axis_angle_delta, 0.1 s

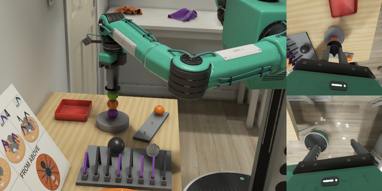R 401 -528 1154, 0 0 -100, 0 -100 0, 110. L 611 89 966, -1 1 -100, -52 -85 0, 27. Base. Camera 692 1273 1493, -14 -89 -43, -99 14 4

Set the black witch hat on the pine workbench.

right position: 0.0 0.0 0.0; rotation: -0.72 -0.69 0.00 0.1
left position: 0.1 0.0 0.1; rotation: -0.02 0.00 1.00 18.0; gripper: 2.0
base: 0.0 0.0 0.0
